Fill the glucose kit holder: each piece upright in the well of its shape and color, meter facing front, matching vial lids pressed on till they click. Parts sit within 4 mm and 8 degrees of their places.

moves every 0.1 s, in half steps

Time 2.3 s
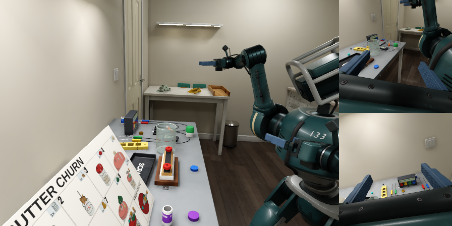C517 R547517559400507503503503600110e592505484 L589564401467507594593520531110e634625325

hold
B500499500
B500497501
B501494501
B501490502
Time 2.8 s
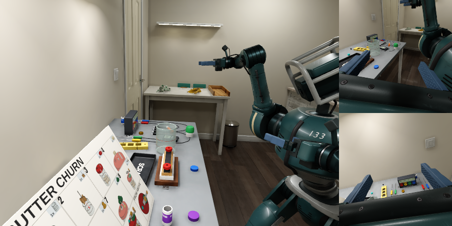C517 R547517560400507502503503600110e592505485 L589564402467507594593520531110e634625326

B501486502
B502483503
B502481503
B502478504
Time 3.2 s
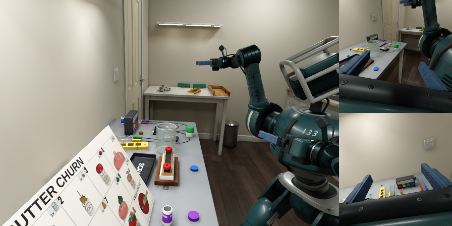C517 R543517565400507502502503600110e588505491 L586564407466507594593520532110e632625332

B503475504
B503473504
B503471505
B503468506
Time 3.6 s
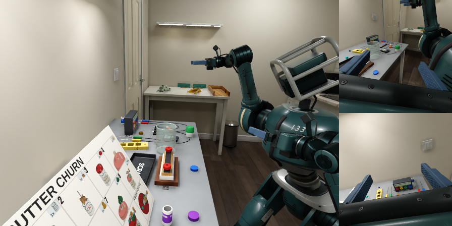C517 R536517574400507500501503600110e583505500 L581564417465507593592520533110e628625342

B504466506
B504464506
B504463506
B504462506
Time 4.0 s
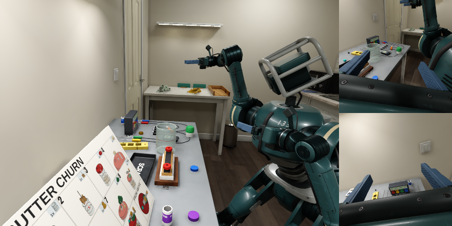C517 R527517586400507499499503600110e575505513 L575564429463507593592520535110e623625355

B504461506
B504460507
B505459507
B505459507
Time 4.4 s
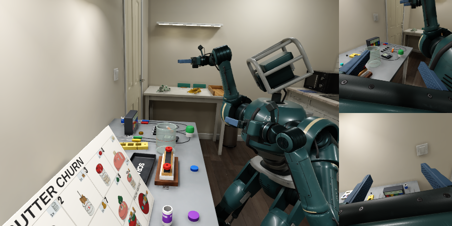C517 R517517599400507497497503600110e566505526 L568564443461507592591520537110e618625369

B505460507
B504460507
B504461507
B504461507
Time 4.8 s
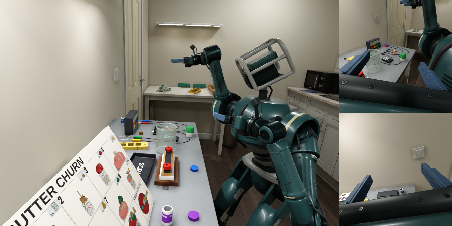C517 R506517611400507495495503600110e557505540 L560564456460507591590520538110e612625384

B504463506
B504464506
B504466506
B503468505
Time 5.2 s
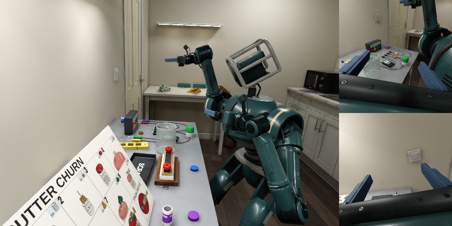C517 R496517622400507493493503600110e548505552 L553564469458507590589520540110e606625397

B503470505
B503472505
B503475504
B502478503
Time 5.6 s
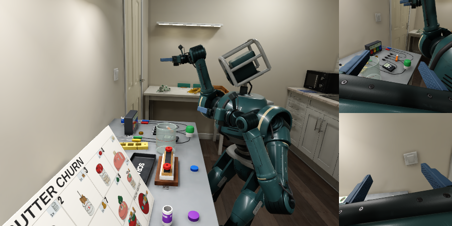C517 R488517631401507491492503600110e542505561 L548564478457507590589520541110e601625407

B502480503
B502483503
B502487503
B501490502
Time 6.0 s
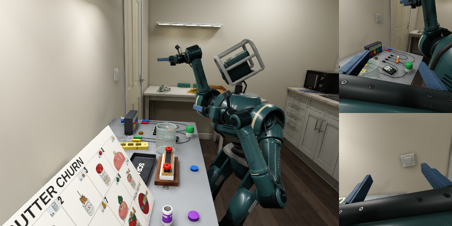C517 R483517636401507491491504600110e537505567 L544564484456507589589520542110e598625414

B500493501
B500496500
hold
hold
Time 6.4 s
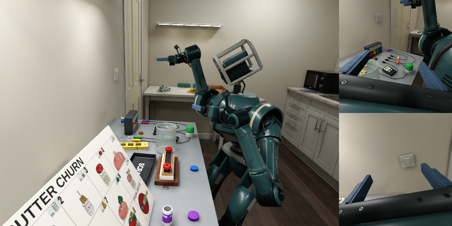C517 R482517638401507490491503599110e536505569 L543564486456507589588520542110e597625415

hold
hold
hold
hold
R515498507500504500500
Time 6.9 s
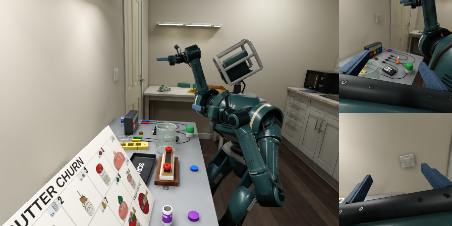C517 R482517638401507490491503600110e536505569 L543564485456507589588520542110e597625415

R532494516500510498500
R559486532501520496500
R581480544503530493497
R602478554502536492500
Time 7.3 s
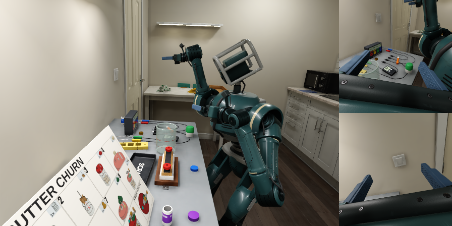C517 R494515644401510504505503600107e539504568 L543564485456507589588520542110e597625415

R613474560502540490500
R617472559500542490500
R618470553500546490497
R617466537500550490500
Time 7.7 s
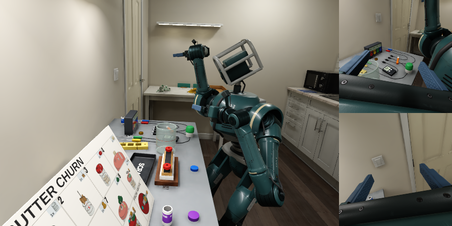C517 R518509656407516534535501594104e542503567 L543564485456507589588520542110e597625415

R614460522500554488500
R611456505500558488500
R607456492498560487497
R599456474496562487500
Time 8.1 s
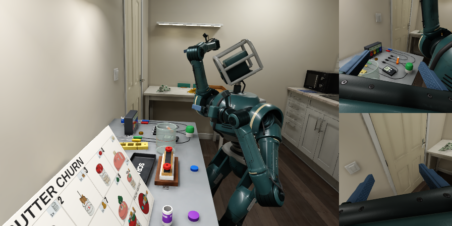C517 R542501658430523568569497572101e539505561 L543564485456507589588520542110e597625415

R588456458496562487500
R575456439496562489500
R565460427494562491497
R553466412492562490500
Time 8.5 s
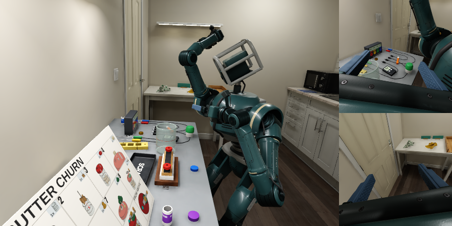C517 R559492646468530590593493535098e527512554 L543564485456507589588520542110e597625415

R543472402492564490500
R531478390491564492500
R523484380489562494497e437548508
R512492374489560496500e444546516
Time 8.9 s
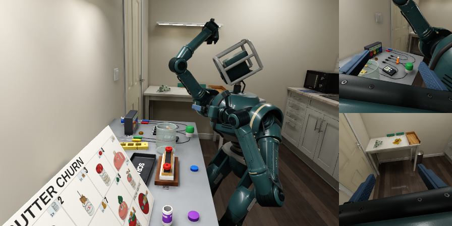C517 R567487623512537592599489492095e513522553 L543564485456507589588520542110e597625415

R502500372488560498500e450546517
R488512369490558500500e453546513
R480520368490556500500e457546514
R472530370491554502500
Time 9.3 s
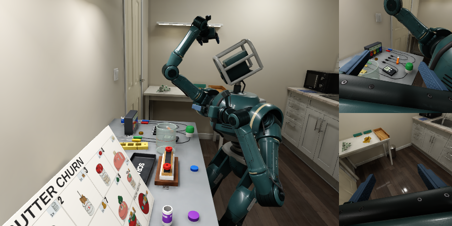C517 R566489596548543577587487453095e504531556 L543564485456507589588520542110e597625415

R467538376491552502497
R460550380491550504500
R454562387493548505500
R447570394495544505500e463560523
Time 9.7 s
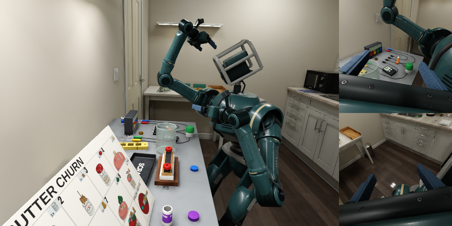C517 R559499570570547553565486426092e496542558 L543564485456507589588520542110e597625415

R444576400497542507500
R444582410497540507500
R442590420497538507500
R439598433498534508500
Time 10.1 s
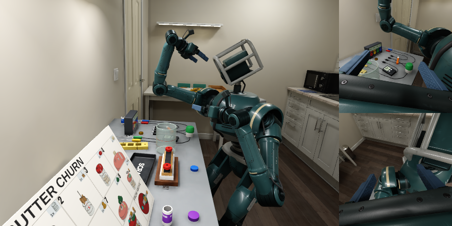C517 R547516551580551530542487410092e490556563 L543564485456507589588520542110e598625415

R440604444501532506500e479568557
R440606450501530506500e485546597
R439608456501530506500e494532605
R440610462503528507500e499542581
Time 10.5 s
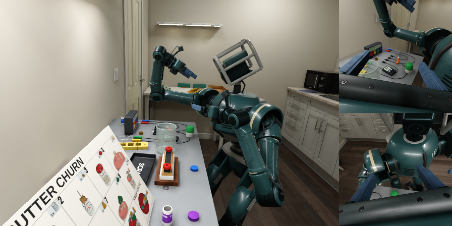C517 R534538540583555512521490403092e486568580 L543564485456507589588520542110e597625415

R441612466503526507500e501552557
R443614477503522507500e504554556
R445618489505520505500e510556555
R447618500505520505500e515556558
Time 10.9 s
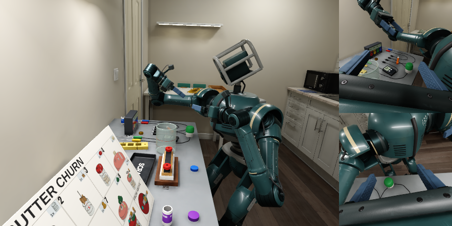C517 R522563535582557500505493400092e487579592 L543564485456507589588520542110e597625415

R449618502505518505500e519542561
R450618505505516505500e521528559
R448620504506516503500e522520555
R448620504506516503500e520518545
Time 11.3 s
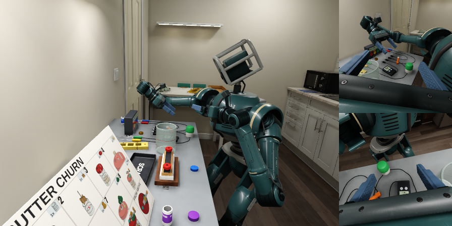C517 R511588536580559492492497400092e492587604 L543564485456507589588520542110e597625415

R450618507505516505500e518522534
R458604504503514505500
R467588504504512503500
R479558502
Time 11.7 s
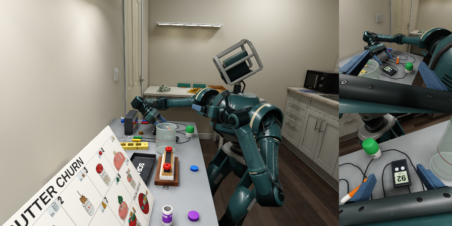C517 R502610537578561486482500402092e495592609 L543564485456507589588520542110e597625415

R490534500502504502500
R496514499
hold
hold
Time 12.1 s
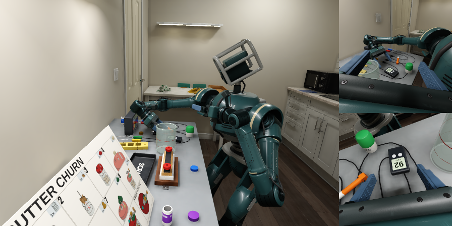C517 R501615537577562485480500402092e496594610 L543564485456507589588520542110e597625415

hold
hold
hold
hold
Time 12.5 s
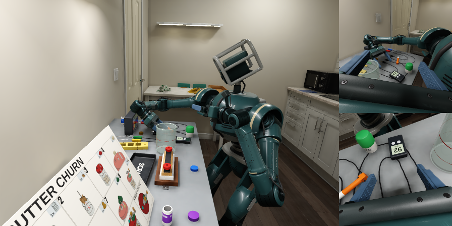C517 R501615537577562485480500402092e495593610 L543564485456507589588520542110e597625415

hold
R509492496500500498500
R520484492499498496500
R538482483497498493500
